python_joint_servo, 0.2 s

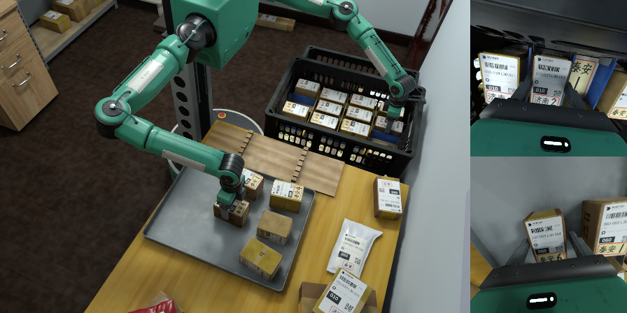R joints 58 91 -73 105 -94 75 12, 439 -582 818, 0 0 -100, -5 100 0, 83. L joints 83 7 -117 36 107 -64 34, 802 138 730, 8 0 -100, 10 -99 1, 67. Torso joints 566. Base. Camera 771 -1138 1916, -30 53 -79, 87 49 0
right.servo_j([1.009, 1.589, -1.273, 1.832, -1.633, 1.306, 0.208])
right.gripper.move(0.083)
left.servo_j([1.456, 0.121, -2.050, 0.633, 1.873, -1.118, 0.594])
left.gripper.move(0.067)
torso.move(0.566)
base.move(0.000, 0.000, 0.000)

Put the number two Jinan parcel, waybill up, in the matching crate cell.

right.servo_j([1.010, 1.588, -1.272, 1.830, -1.631, 1.308, 0.206])
right.gripper.move(0.079)
left.servo_j([1.456, 0.119, -2.049, 0.630, 1.873, -1.121, 0.593])
left.gripper.move(0.082)
